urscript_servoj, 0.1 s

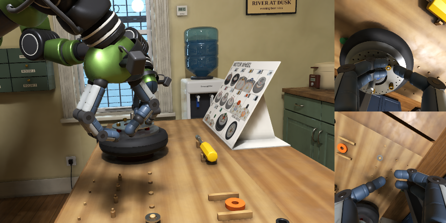R joints 33 -3 107 36 -86 119, 445 -382 169, 0 0 -100, -85 -52 0, 16, tips 0 -17 130, 12 16 131, -12 16 131. L joints -26 6 88 27 -63 135, 487 -27 109, 0 0 -100, 41 -91 0, 9, tips 0 14 129, 12 -12 131, -12 -13 130. Torso joints 837. Base. Camera 486 -800 284, 7 98 -18, 100 -8 -4
servoj([0.5768, -0.0454, 1.8724, 0.6201, -1.4982, 2.0744]) # right
rq_move(223) # right
set_thumb([0.000, -0.017, 0.130]) # right
set_index([0.012, 0.016, 0.131]) # right
set_middle([-0.012, 0.016, 0.131]) # right
servoj([-0.4523, 0.0975, 1.5340, 0.4767, -1.1074, 2.3486]) # left
rq_move(236) # left
set_thumb([0.000, 0.014, 0.129]) # left
set_index([0.012, -0.012, 0.131]) # left
set_middle([-0.012, -0.013, 0.130]) # left
set_torso([0.837])
set_base([0.000, 0.000, 0.0000])

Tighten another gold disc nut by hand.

rq_move(222) # right
set_index([0.012, 0.015, 0.131]) # right
servoj([-0.4550, 0.0934, 1.5372, 0.4728, -1.1001, 2.3544]) # left
set_thumb([0.000, 0.014, 0.130]) # left
set_middle([-0.012, -0.014, 0.131]) # left
set_base([0.000, 0.000, 0.0003])
